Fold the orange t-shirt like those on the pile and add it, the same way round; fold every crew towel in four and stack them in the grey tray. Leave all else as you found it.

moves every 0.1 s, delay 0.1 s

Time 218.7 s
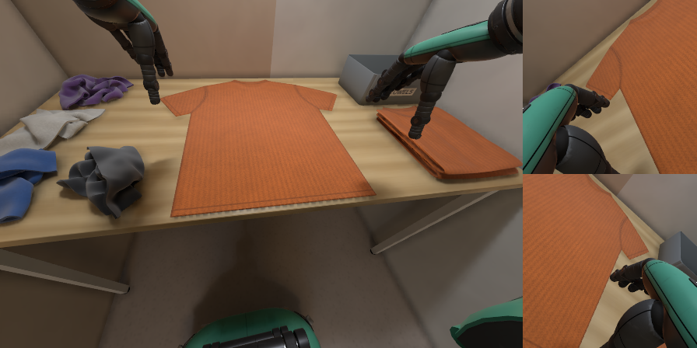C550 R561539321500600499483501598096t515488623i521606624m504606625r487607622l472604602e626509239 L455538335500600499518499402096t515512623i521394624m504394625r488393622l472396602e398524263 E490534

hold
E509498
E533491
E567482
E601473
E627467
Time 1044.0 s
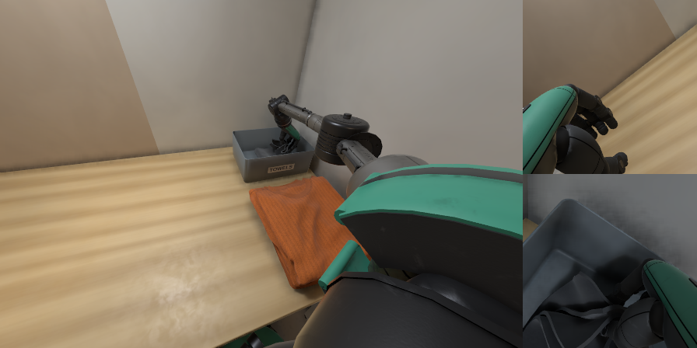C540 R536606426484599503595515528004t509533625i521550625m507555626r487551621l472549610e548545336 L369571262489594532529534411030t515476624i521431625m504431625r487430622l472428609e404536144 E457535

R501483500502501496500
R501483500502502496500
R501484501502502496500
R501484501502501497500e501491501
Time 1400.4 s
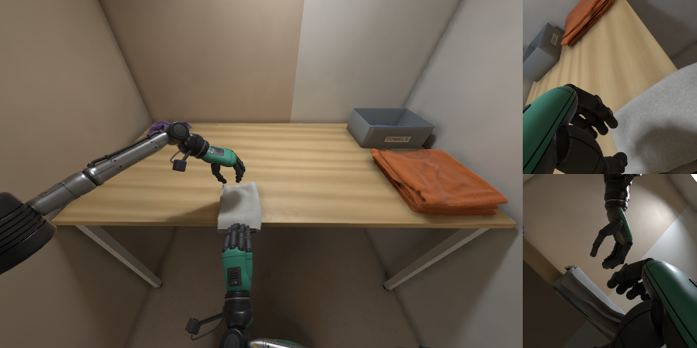C542 R483626313505549587483415549078t515500624i521593626m504593625r487593622l472595607e567606243 L475604357510599509401511488030t515476624i521431625m504430625r488430622l472428609e404558281 E500534

R502501503500501509500 L509501495498501506500
R501501502499500507500 L507501496499500505500
R500501501499500506500 L507500496499500503500
L505500497499500502500
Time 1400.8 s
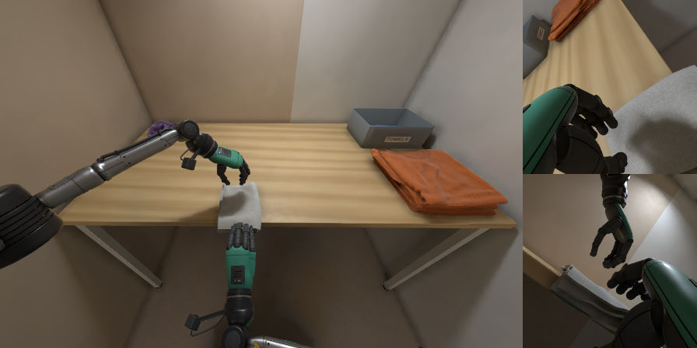C542 R483626314499550587495413550078t515500624i521593626m504593625r487593622l472595607e567606243 L478604355501600506401502489030t515476624i521431625m504430625r488430622l472428609e407556283 E500534

R500500500500501502500
hold
L500500500
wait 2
R500500508
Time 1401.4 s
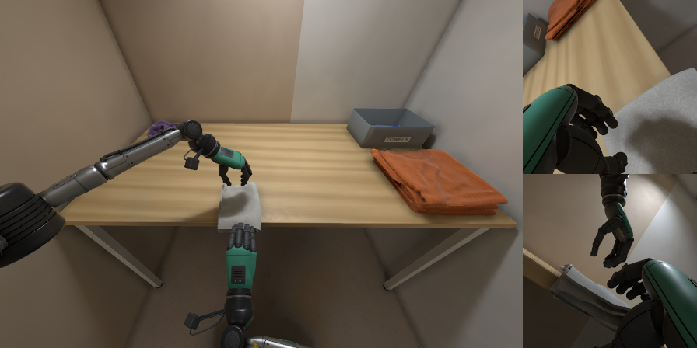C542 R483627314498550586498414550078t515500624i521593626m504593625r487593622l472595607e567606242 L480604354500600506401500489030t515476624i521431625m504430625r488430622l472428609e407556284 E500534

R501500516
R501499522
R501498523
R501499523499499501500
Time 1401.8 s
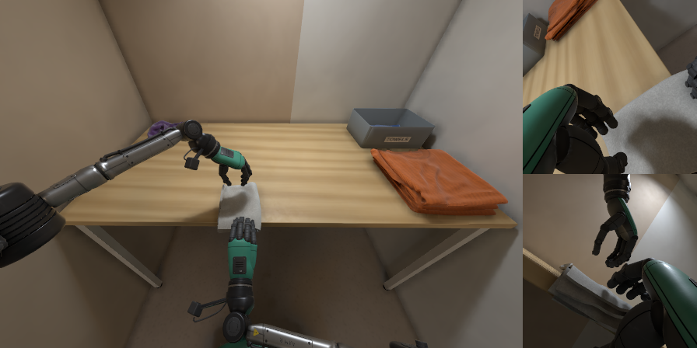C542 R483627320498550587498413550078t515500624i521593626m504593625r487593622l472595607e566606245 L480604354500600506401500489030t515476624i521431625m504430625r488430622l472428609e407556284 E500534

R501499521498499501500
R500499519498500500500
R500498516498500499500e498497510
R500498512
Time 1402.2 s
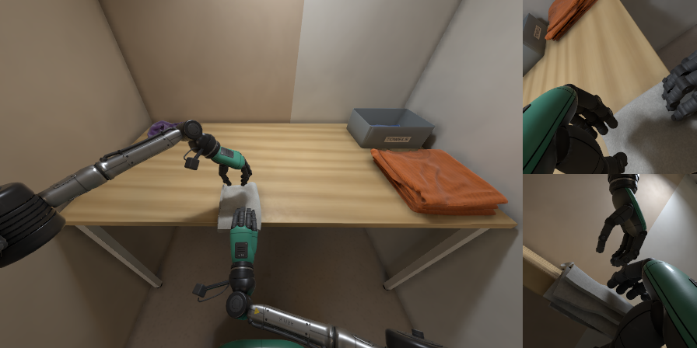C542 R483627329497552585498415552078t515500624i521593626m504593625r487593622l472595607e565605248 L480604354500600506401500489030t515476624i521431625m504430625r488430622l472428609e407556284 E500534

R500498508499500500500
R500499505
R500498502
hold
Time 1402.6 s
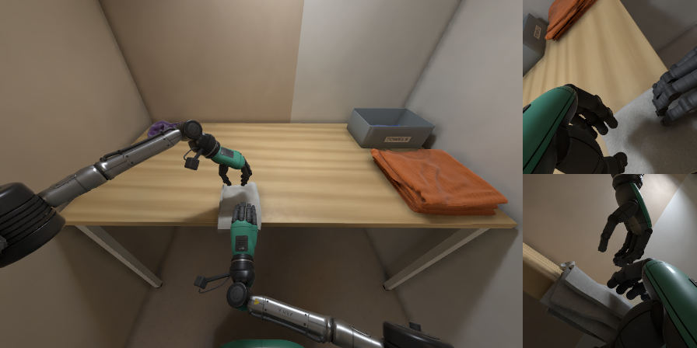C542 R483626333497553585498415553078t515500624i521593626m504593625r487593622l472595607e564604251 L480604354500600506401500489030t515476624i521431625m504430625r488430622l472428609e407556284 E500535

R501499500
R501499500
hold
Rt500503500i500499500m500497500r500497500l500498501
R500498500t500505500i500496500m500495500r500495500l500496502 L499498500
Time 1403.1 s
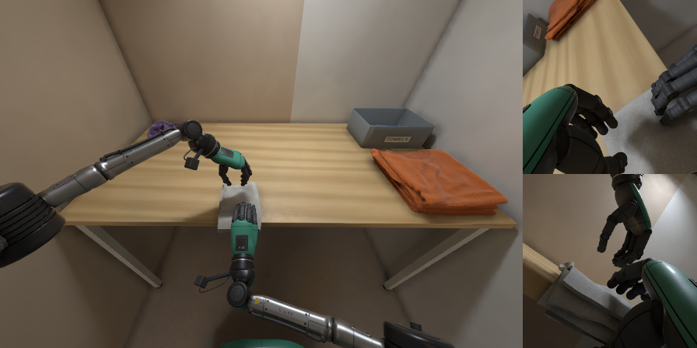C542 R483626333497553585498415553078t515500624i521593626m504593625r487593622l472595607e565604251 L480604354500600506401500489030t515476624i521431625m504430625r488430622l472428609e407556284 E500535

R500497499t500505500m500495500l500496502 L497496500500498499500
R500495498t500505500i500496500m500495500r500495500l500496501 L494492501500496498500
R500494496t500505500i500496500m500495500r500495500l500494501 L491490502500494497500
R500494495t500505500m500495500r500495500l500497500 L488486503501492496500
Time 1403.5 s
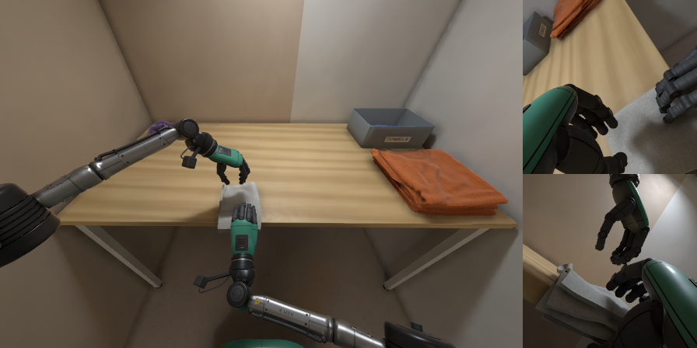C542 R483625332497553585498415553068t515505624i521589626m504588625r487588622l472589609e565604251 L478603354501600506401502487030t515476624i521431625m504430625r488430622l472428609e406555283 E500535

R500494495t500505500i500496500m500495500r500495500l500500499 L485484503501489494500
R500495495t500505500i500496500m500495500r500495500l499503498 L483482503501488493500
R500494494t500505500i500496500m500495500r500495500l499503498 L481483502500488493500
R500494494t500504500i500496500m500495500r500495500l499503498 L479484502501488494500
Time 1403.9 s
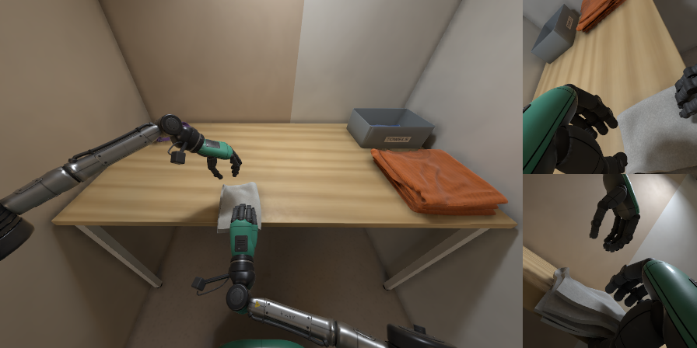C542 R483622330497553585498415553055t515512624i521584626m504581625r487581622l473582611e566604250 L472596356508599508405510471030t515476624i521431625m504430625r488430622l472428609e400554279 E500534

R500494495t500504500i500495500m500495500r500495500l499505498 L478485500502487494500
R500495497t500504500m500495500r500495500l499508498 L478486499503487494500e479493480
R500497498t500504500i500495500m500495500r500495500 L477487499503487494500e479492478
R500498499t500504500i500495500m500495500r500495500 L476488499503488494500
